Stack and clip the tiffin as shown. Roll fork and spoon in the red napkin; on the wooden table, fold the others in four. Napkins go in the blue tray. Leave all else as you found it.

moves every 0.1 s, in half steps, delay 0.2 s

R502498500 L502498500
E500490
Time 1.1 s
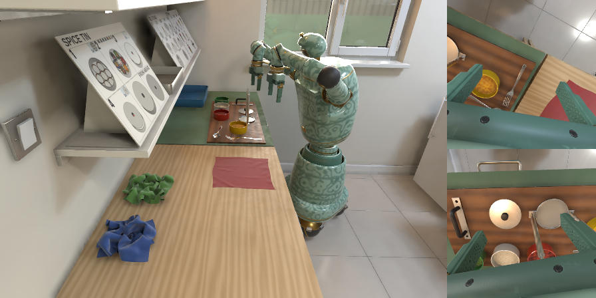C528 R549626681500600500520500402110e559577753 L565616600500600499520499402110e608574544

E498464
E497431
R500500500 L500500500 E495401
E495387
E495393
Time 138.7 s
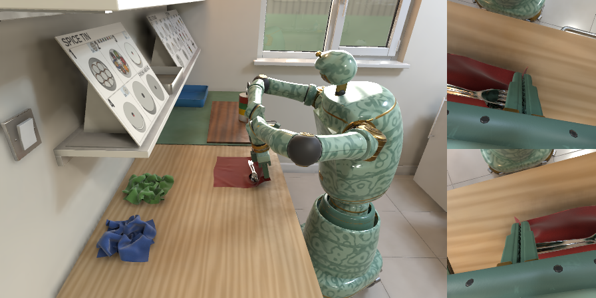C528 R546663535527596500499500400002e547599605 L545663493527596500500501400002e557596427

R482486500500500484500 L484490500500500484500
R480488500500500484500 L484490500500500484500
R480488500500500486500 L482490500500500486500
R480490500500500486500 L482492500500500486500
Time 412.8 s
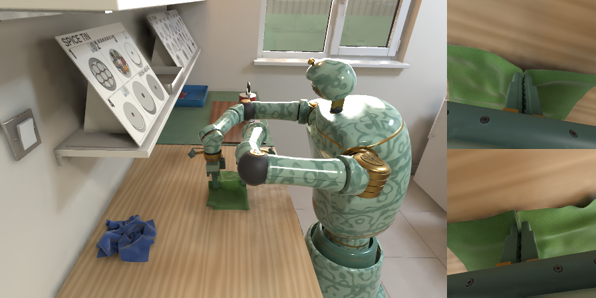C528 R495671484509600500503500600003e525611547 L521665483486599501498500400002e522602411

R502460492 L500476492
R500462488 L502470490
R500464488 L502466488500502500500
R502462488 L501464486
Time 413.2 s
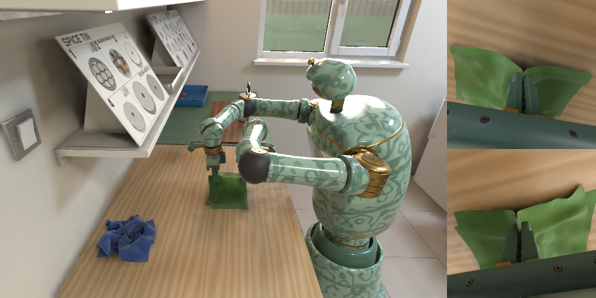C528 R495662482509600500503500600003e525606546 L521660481486599501498500400002e523598409

R503462486 L499464486
R501462486 L499464486e505482486
R499464486 L501464484
R501466484 L501466484
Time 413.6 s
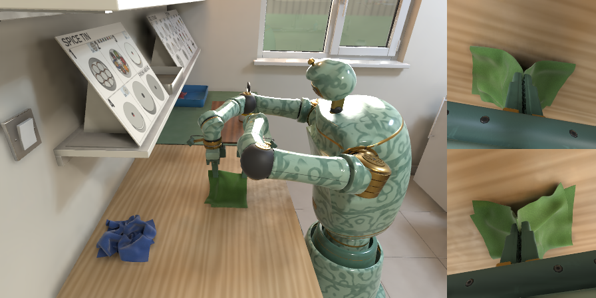C528 R495655480509600500503500600003e525601543 L521654479486599501497501400002e524593406

R501466480 L501466482
R501466480 L501466480
R501468478 L499468478
R501468478498500500500 L499468478
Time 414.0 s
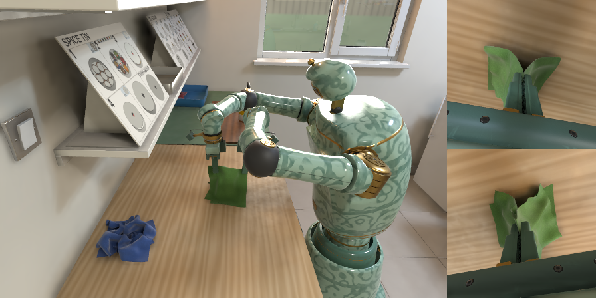C528 R495647476509600500503500600003e525597538 L521646474486599501498501400002e526589402

R501468478 L501468478
R499468478 L501468478
R501472480 L501472480
R501476484 L499476482
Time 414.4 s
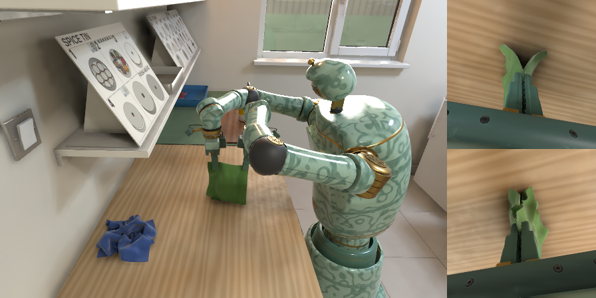C528 R494641472509600499503500600003e526593533 L521640470486599501497501400002e529584397

R502482488 L500484488
R500488492 L500488492
R502494496
hold
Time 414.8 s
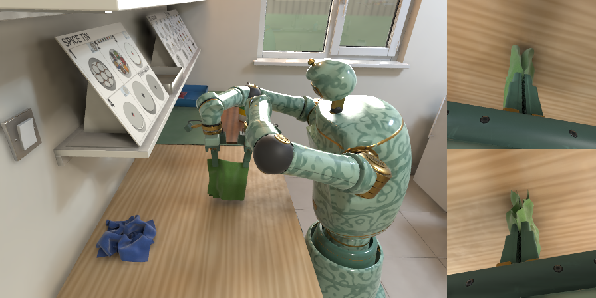C528 R494637468509600500503500600003e527590530 L521635467486599501498501400002e530582394

hold
R500498500
hold
hold
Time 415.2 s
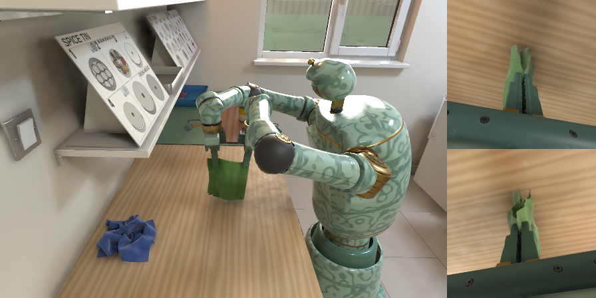C528 R494637468509600499503500600003e527590530 L521635467486599501498500400002e530582394

hold
hold
hold
hold
hold
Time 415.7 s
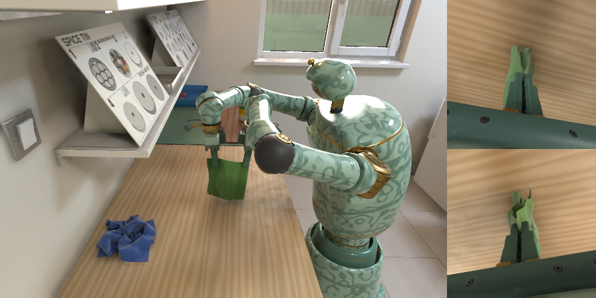C528 R494637468509600499503500600003e527590529 L521635467486599501498500400002e530582394

R502502504 L502502504
R502506508500498500500 L502506508
R502510514 L502512514
R503516518 L503516520498498500500e489512522
R501520524 L503520526
R501520528498500500500 L503522530496500500500
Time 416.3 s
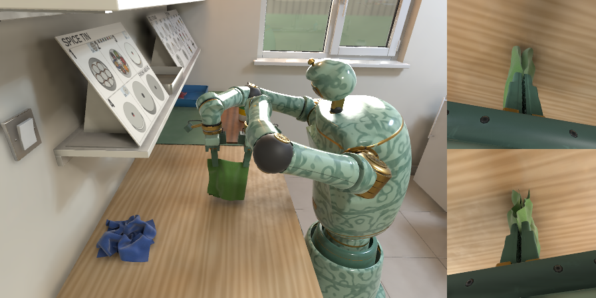C528 R495639471509600500502500600003e527592533 L521638469486599500498500400002e529583397

R503518532494500500500 L501520532494500500500
R503520534494500500500 L501518534494500500500
R501520534494500500500 L503520534494500502500
R501520532494500500500e500530546 L503522532494500502500
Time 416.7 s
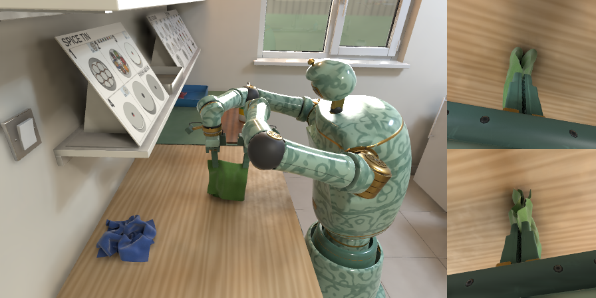C528 R495643476509600497502503600003e526595542 L521642475486599497499496400002e527584406

R503522532492500500500 L503522530494500500500
R501524530492500500500 L503522530494500500500
R501524530492500500500 L503524528492502500500
R503524528492500500500 L503526528492502500500
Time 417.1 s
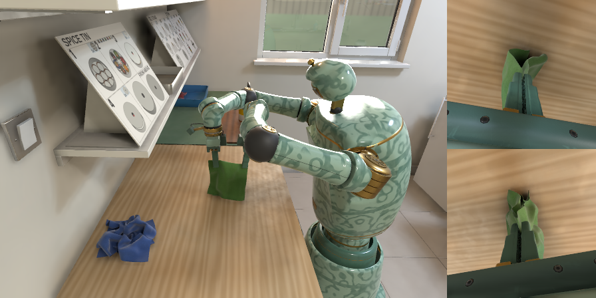C528 R495649484508599491502509600003e526602551 L521647483486599491499491400002e525586416

R503526528492500500500 L501526528492500500500
R501528528494500500500 L501526528494500500500
R501528526492500500500 L503526526494500502500
R501526526492500500500 L503528526492500502500e501518540
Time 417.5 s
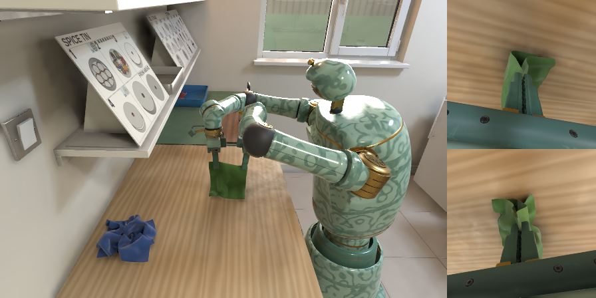C528 R495654489508599486502514599003e527607559 L521652488486598486498485401002e525588426

R503526528492500500500 L503526526492500500500e502524544
R501528526492500500500 L503528526492500500500e503522540
R501528526492500500500 L503530526492500500500
R501528526492500500500 L503528526492500500500
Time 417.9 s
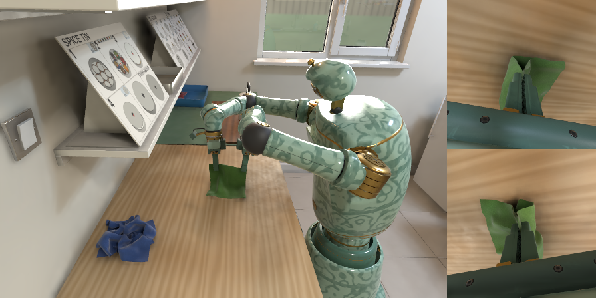C528 R495660496508598480502520598003e530613567 L521659494486597480498479402002e525592435

R501528526492500500500 L503528524494500500500
R501528524492500500500 L501528524494500502500
R503524520494500500500 L503524522494500502500
R503520518496500500500 L505522518494500500500
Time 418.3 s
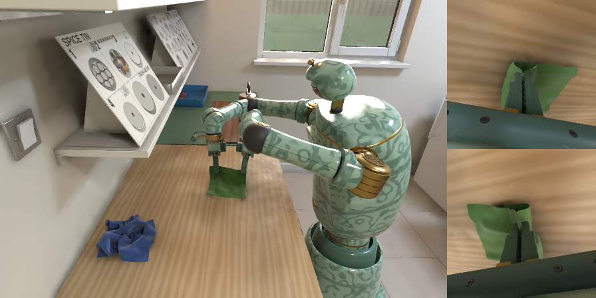C528 R495666500508596475502525597003e533618573 L521665499486596475498474403002e527596444

R500514514496500500500 L502516512
R500508508 L500510508
hold
R502500500
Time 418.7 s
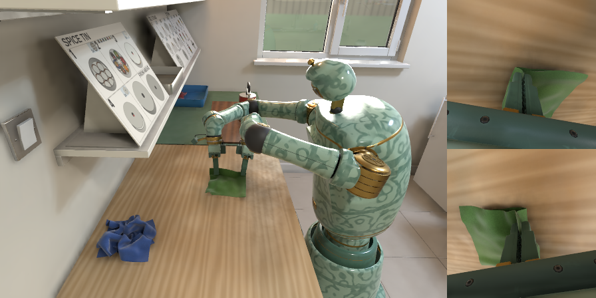C528 R495670504508595471502529596003e535621576 L521669502486595472499471404002e529599448

L502500500
L502500500498500500500
hold
hold
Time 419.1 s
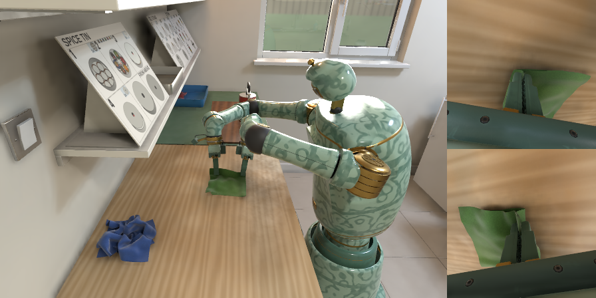C528 R495670504508595471502529596003e535621576 L521669503486595471498471404002e529599449

R500498502 L500498502
R500498506 L500496506
R500496510 L502496510
R502494512 L502496512
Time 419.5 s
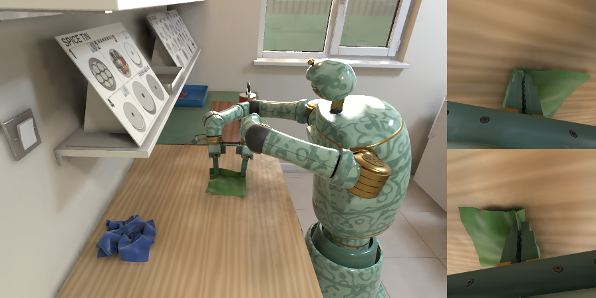C528 R495670505508595471502529596003e535621577 L521669503486595471499470404002e529599449

R503494516 L503496516
R503496518 L503496518
R501498518 L503498518
R501500516 L501500516
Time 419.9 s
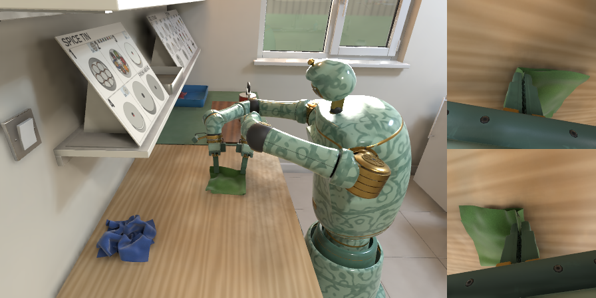C528 R495669508508595471502529596003e537620579 L522668507486595471499470404002e531599452

R502500512 L500502510
R502500508 L502502506
L502500504
hold
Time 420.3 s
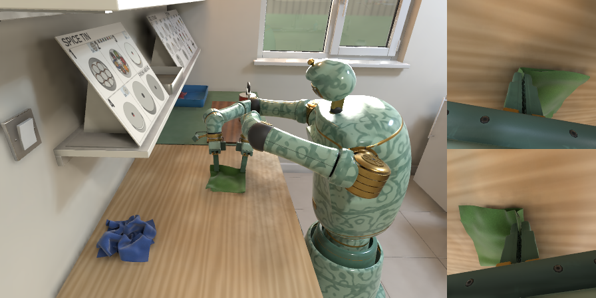C528 R495669510508595471502529596003e538620581 L522669509486595471499470404002e532600455

hold
hold
L500498498500500500510
L500498498500500500504
R500498500500500500507 L502498500500500500507
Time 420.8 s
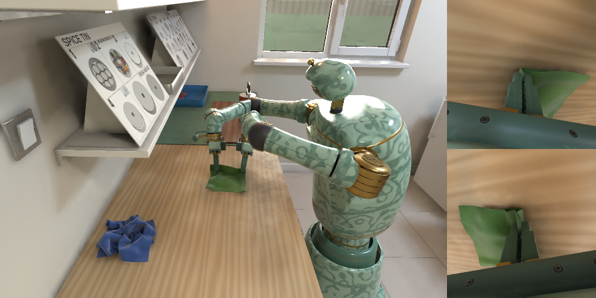C528 R495669511508595471502529596003e538620581 L521669509486595471498470404002e532600455

hold
hold
hold
R502498500500500500507 L500500500500500500508
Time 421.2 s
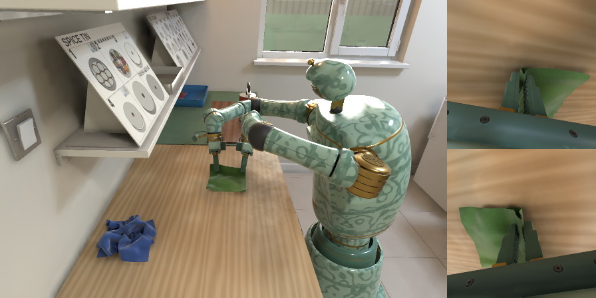C528 R495669511508595471502529596010e538620581 L522669509486595471498470404009e532600455

L500498500
R502496500500500500505 L502496500502500500505
R502494500502500500500 L502492500
R500488500504500500503 L502488500504500500503
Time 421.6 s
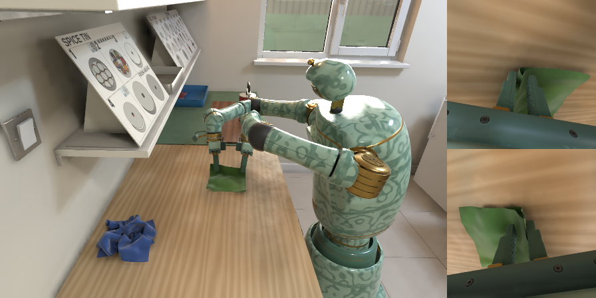C528 R495669511509595471502529596022e538620581 L522668509486595471498471404022e532600455

R500480502508500502500 L502482502508500500500
R498472504510500502500 L504474502512500500500
R498468504512500500500 L506466500514500499500
R496466504514500499500 L506462488514500499500
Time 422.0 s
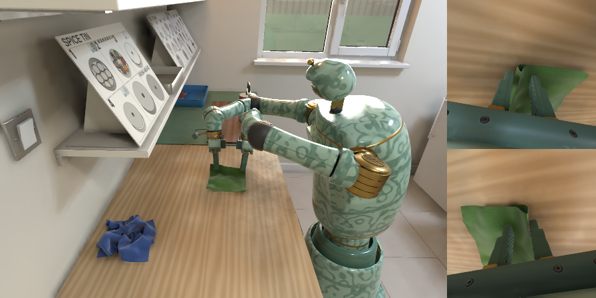C528 R495666511508597476502524597025e537616580 L522665510486596477498476403025e531598452

R494468504514500499500 L505462472514500499500
R494474504512500502503 L504462454514500499504e477478427
R494478504512500504500 L502462440514500499500e477482413
R494480504512500502500 L502462432514500499500e481484405
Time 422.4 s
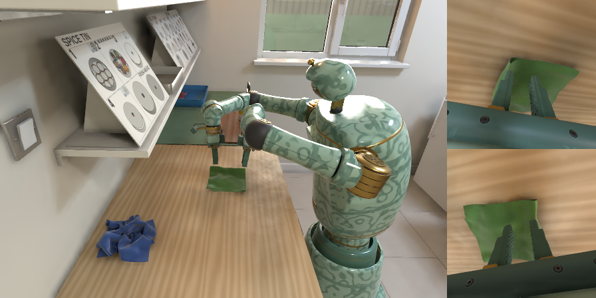C528 R493659512508599485502515599028e534610577 L523657504486598487498487401029e527592440

R492480502510500502500 L503462428514500499500e486486400
R496484502510500504503 L501466424512502500500
R500486502508500504500 L497470418508506498500
R506488502506500504500 L493476406504510498500
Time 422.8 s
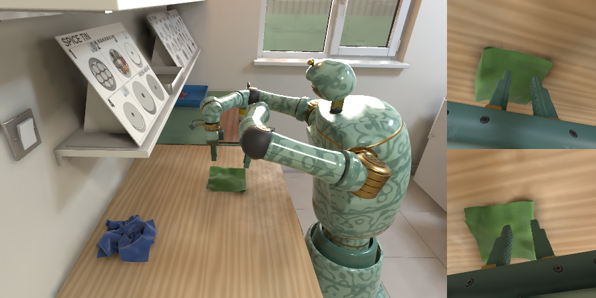C528 R492656513506600493501507600031e533605574 L523650489485599498497498400029e524589419

R512492500504500502500 L490484396498516498500
R514494499504500502500 L488488392496518500500e518514393
R516494499504500504500 L486490392496520500500e526518391
R516492499504500504503 L486492390496520500500e534522395
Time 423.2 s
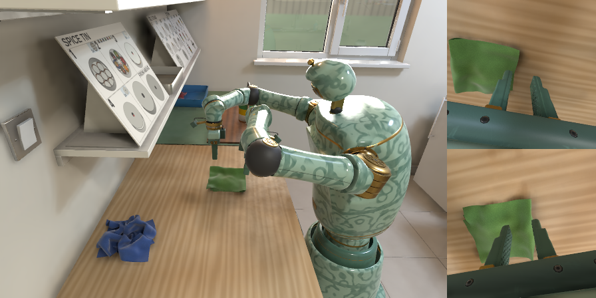C528 R494654513504600497501503600031e533603574 L522645469486599501487499401029e527590396

R516494499 L486490388494520500500e542522396
R516494499502500502500 L488490392494518500500
R516494501504500502500 L488490396494518498500
R514494499 L489492412496516498500
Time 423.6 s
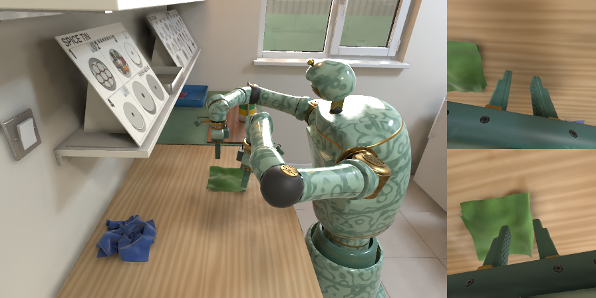C528 R497653513501600499501501600034e534603575 L519643443486599501471497404029e536595374

R510496500502500502500 L492494436496512500500
L495498464
L499498486498502500500
hold
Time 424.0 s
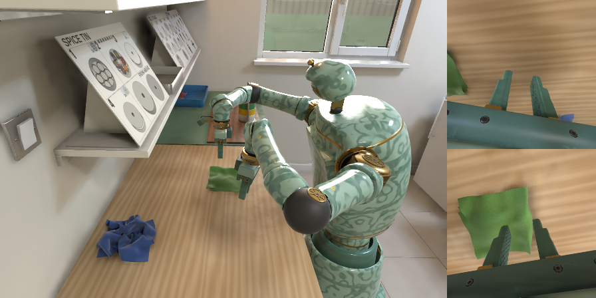C528 R499652513500600500501500600034e534602576 L518642432486599501465495407029e545598363

hold
hold
R506504502498502500500
R510510504496504500503
R514520505494508500500
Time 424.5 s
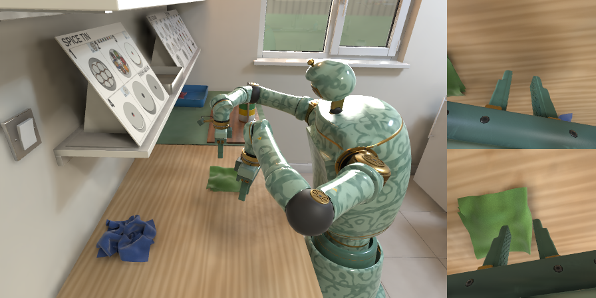C528 R499652513500600500502500600034e535602576 L518642431486599500464495407029e545598363

R518528507492510498500
R522534509490512498500
R522538511488512500503
R518536507490510500500
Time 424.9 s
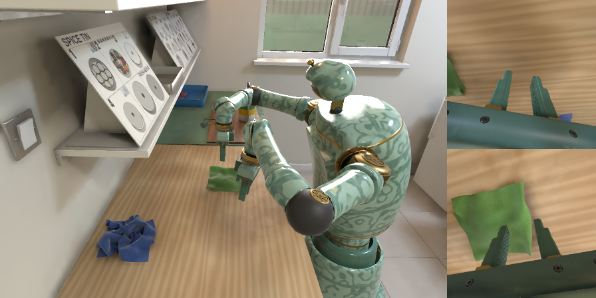C528 R503659515500600493510507599040e537608581 L518642431486599500464495407029e545598363

R514532505494508500500
R510530502
R508528502
R506524500
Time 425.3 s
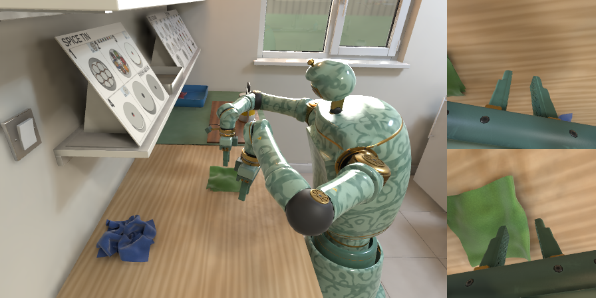C528 R506666516500599489515510598040e540614585 L518642431486599500464495407029e545598363

R504520500
R502512500
R502508500
R502504500
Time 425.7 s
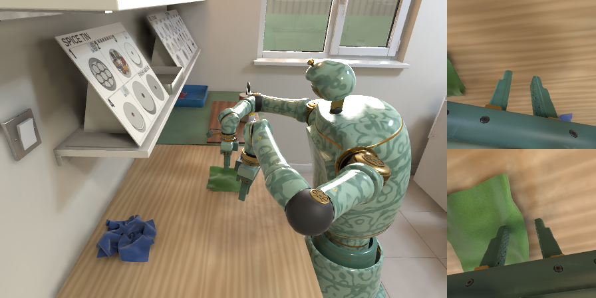C528 R506670516500599489514510598040e541617586 L518642431486599500464495407029e545598363

hold
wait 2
R500504500
R500508500
R502506500
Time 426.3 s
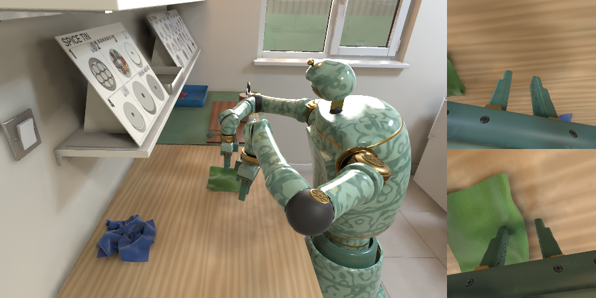C528 R506671516500599489514511598040e541617586 L518642431486599500464495407029e545598363

hold
R502500500
R500502500
R500502500
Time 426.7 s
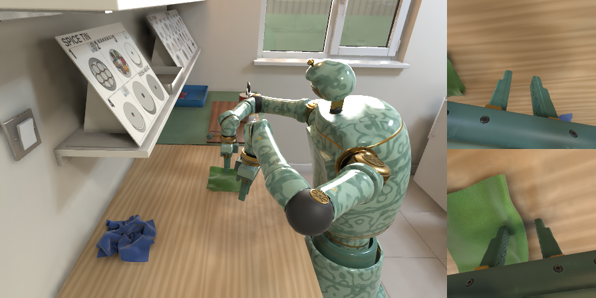C528 R506672516500599489514511598040e541618586 L518642431486599500464495407029e545598363

R502502500
R502502500
R502504498500500500496
R500504498
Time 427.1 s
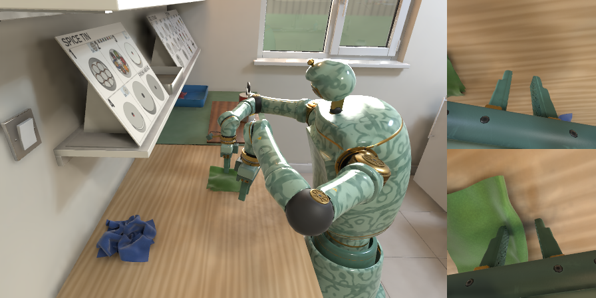C528 R506673516500599489514511598040e541618586 L518642431486599500464495407029e545598363

R500502496500500500496
R500504496
R500502494500500500496
hold
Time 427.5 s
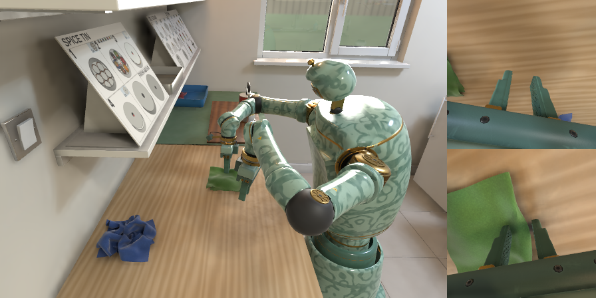C528 R506673516500599490515510598032e540618585 L518642432486599500464495407029e545598363

R502502494498498500495
R502502494
R502500492498500500495
R500500492
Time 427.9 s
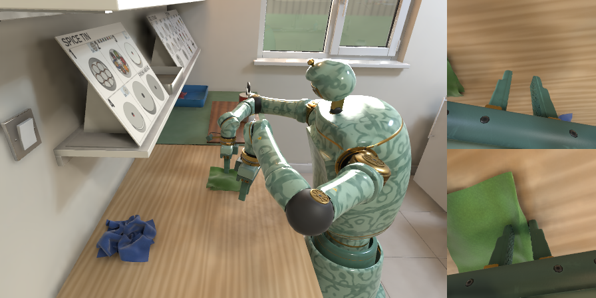C528 R506673515499599490514510598024e540618585 L518642432486599500464495407029e545598363

R500502494500500498496
R500502496
R500500496500500500496
R500502496
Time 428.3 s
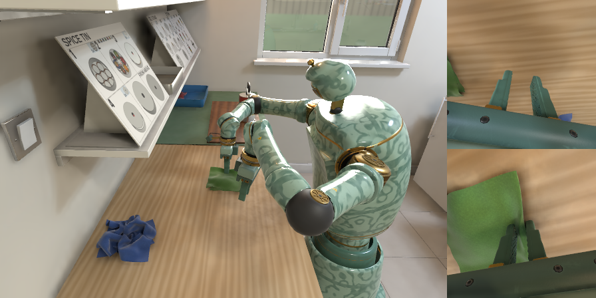C528 R506673514500599490514510598015e539618583 L518642431486599500464495407029e545598363

R500502496500500500497
R502502496
R502504496
R502502494
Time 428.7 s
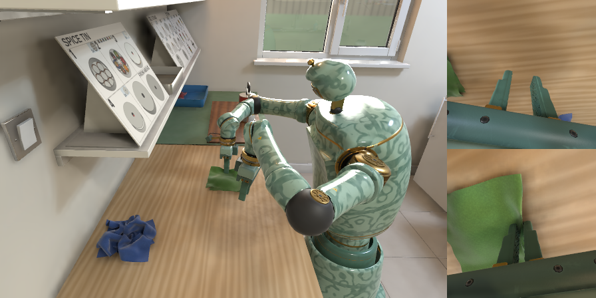C528 R506673513500599489514510598009e539618583 L518642431486599500464495407029e545598363

R500502494
R500502498500500500495
hold
hold
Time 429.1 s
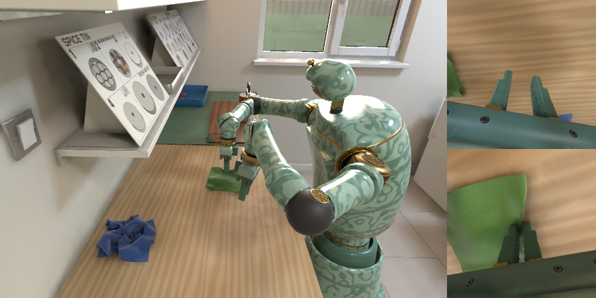C528 R506673512500599489514510598003e538618582 L518642431486599500464495407029e545598363

R502502500
hold
R502502502500500500490
hold
hold
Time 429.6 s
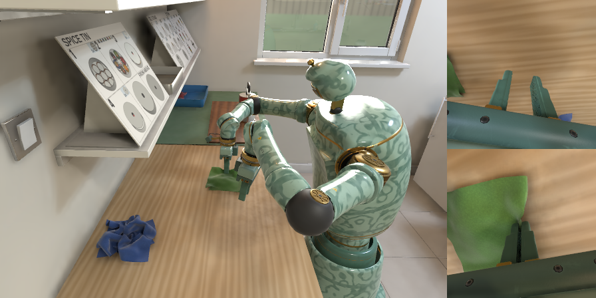C528 R506673512499599489514511598002e538618582 L518642431486599500464495407029e545598363

R500498500
R500494498
R502488496502500498500
R502480492
R500474490502500500500
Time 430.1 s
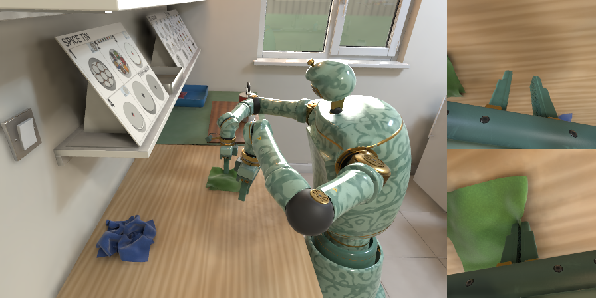C528 R506672512500599489514511598002e538618582 L518642431486599500464495407029e545598363

R500470488
R499466486502500500500
R499464484504500500500
R499464482
